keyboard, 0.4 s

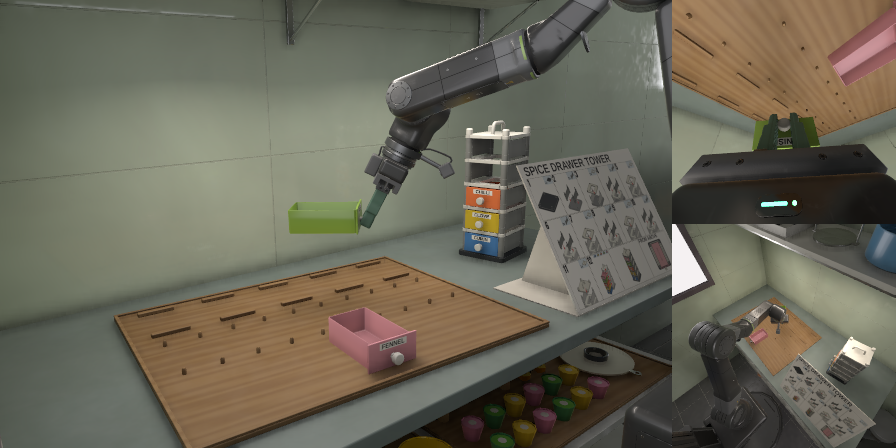R 53 228 968, -45 89 5, -12 0 -99, 17. Base. Camera 410, -1 24 97, 100 3 0

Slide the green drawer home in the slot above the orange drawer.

> d36 r9 w40 e29 x16
